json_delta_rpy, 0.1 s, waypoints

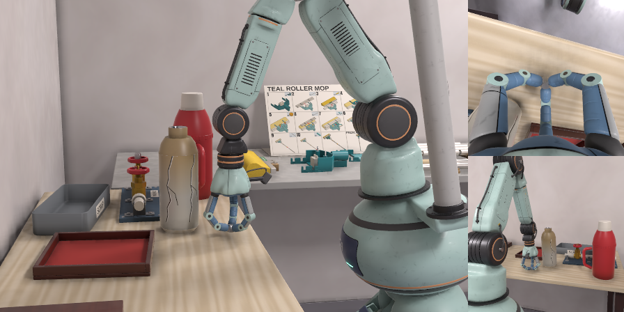R 316 31 797, 0 -1 -100, 18 98 -1, 12, tips 0 -15 131, 11 6 132, -12 7 132. Base. Camera 373 1413 1227, -5 -98 -18, -100 5 0

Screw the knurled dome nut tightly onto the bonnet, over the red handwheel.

{"arm": {"position": {"x": -0.2, "y": 0.0, "z": 33.9}, "rotation": {"roll": 0.0, "pitch": 0.1, "yaw": -0.5}, "grip": 0.00, "thumb": {"thumb_x": 0.0, "thumb_y": 4.7, "thumb_z": -3.0}, "index": {"index_x": -8.2, "index_y": -4.5, "index_z": -6.0}, "middle": {"middle_x": 8.5, "middle_y": -4.2, "middle_z": -5.9}}, "base": {"forward": 0.2, "left": -0.2, "turn_left": 0.0}}
